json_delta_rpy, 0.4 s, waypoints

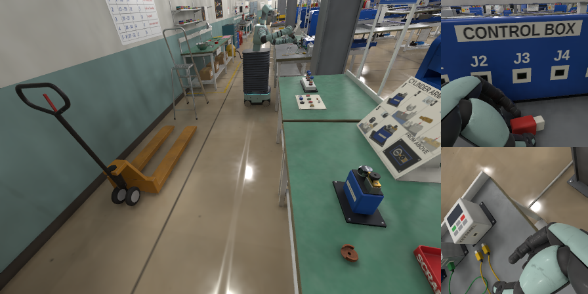R 496 -399 225, 28 93 -25, 51 -36 -78, 17, tips 13 19 104, 13 60 105, 5 37 62. L 650 202 14, 22 -66 -71, -97 -24 -9, 14, tips 13 -21 104, 13 -59 105, 6 -36 62. Base. Camera 180 -3230 600, -24 77 -59, 97 21 -11

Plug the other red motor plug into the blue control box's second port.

{"right": {"position": {"x": 0.0, "y": -0.2, "z": -0.2}, "grip": 0.20, "thumb": {"thumb_x": 0.1, "thumb_y": 0.3, "thumb_z": 0.0}, "index": {"index_x": -0.1, "index_y": -0.1, "index_z": 0.0}, "middle": {"middle_x": -0.1, "middle_y": -0.7, "middle_z": -0.8}}, "left": {"position": {"x": 0.1, "y": 1.8, "z": -0.1}, "rotation": {"roll": 0.8, "pitch": 5.1, "yaw": -4.9}, "thumb": {"thumb_x": -0.2, "thumb_y": 0.2, "thumb_z": 0.0}, "middle": {"middle_x": 0.0, "middle_y": -0.2, "middle_z": -0.2}}, "base": {"forward": 0.0, "left": -0.1, "turn_left": 0.0}}
